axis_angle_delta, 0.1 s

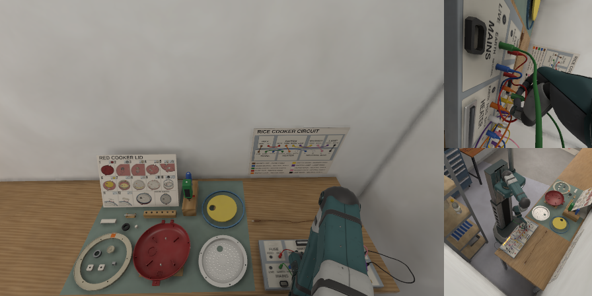R 394 -141 80, 41 -73 -55, 88 48 1, 0, tips 16 35 106, 19 55 108, 6 45 63. Base. Camera 24 182 1015, 74 8 -66, 10 -99 0

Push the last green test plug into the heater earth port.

position: 0.2 -0.2 4.7; rotation: 0.89 0.09 -0.45 1.1; thumb: 0.5 2.0 -1.2; index: 0.4 -1.9 -1.4; middle: 0.0 0.0 0.1
base: 0.0 0.0 0.0
